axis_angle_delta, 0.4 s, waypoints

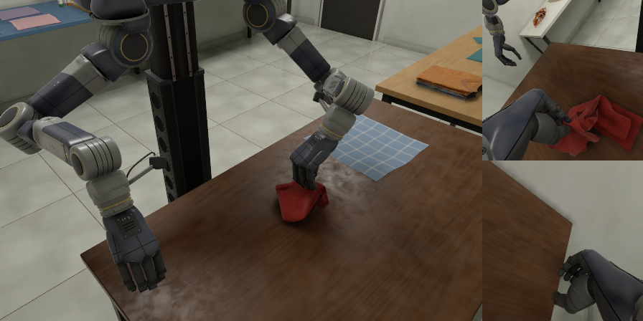R 465 -382 252, 0 0 -100, 100 0 0, 28, tips 15 25 124, 21 69 125, 4 68 125, -12 69 122, -28 71 109. L 448 54 249, 5 12 -99, 26 96 13, 0, tips 14 -37 125, 22 -51 126, 4 -51 126, -13 -47 122, -28 -49 109. Base. Camera 927 -499 835, -65 47 -59, 60 80 -1

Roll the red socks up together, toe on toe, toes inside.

right position: 0.0 0.0 0.0; rotation: 0.08 0.72 0.69 0.5; gripper: 2.8; thumb: 0.0 0.0 0.0; index: 0.0 0.0 0.0; middle: 0.0 0.0 0.0; ring: 0.0 0.0 0.0; little: -0.1 0.0 0.0
left position: 2.7 0.4 -1.4; rotation: 0.66 -0.26 -0.71 20.8; thumb: 0.2 -1.5 -0.5; index: -0.1 0.8 -0.3; middle: 0.1 0.4 -0.2; ring: 0.0 0.0 0.0; little: 0.0 0.0 0.0
base: 0.0 0.0 0.0
